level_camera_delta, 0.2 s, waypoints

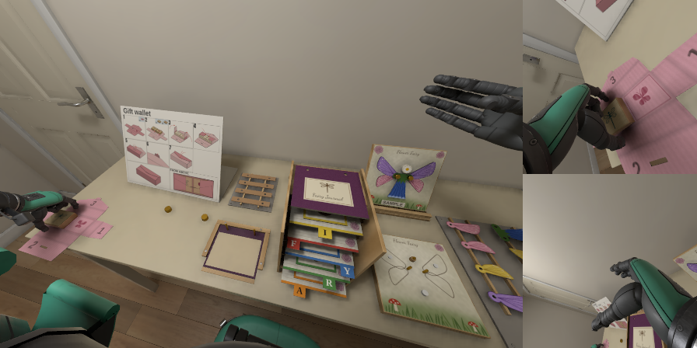R 288 101 266, -95 -18 26, 24 11 96, 96, tips 15 -12 123, 21 106 124, 4 106 125, -13 107 122, -28 104 102. L -702 500 322, -32 95 -4, -21 -11 -97, 53, tips 15 -2 124, 15 -97 124, 6 -43 74, -10 -40 65, -21 -39 59. Base. Head 17 39. Camera 520, -2 70 72, 100 3 0

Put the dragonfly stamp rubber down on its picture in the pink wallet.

R500500500 L500498499500500500498t500501500i501505501m500500500r500500500l500500500 B500500500
